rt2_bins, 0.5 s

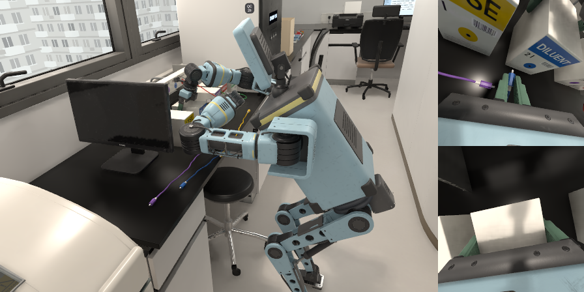R 669 -139 952, 34 2 -94, 1 -100 -2, 101. L 500 -88 913, 67 -24 -70, 2 -94 34, 13. Base. Camera -68 1191 1504, 34 -82 -45, -93 -36 -6

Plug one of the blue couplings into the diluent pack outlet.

0 128 128 125 128 128 128 47 143 92 124 128 128 126 254 128 128 128
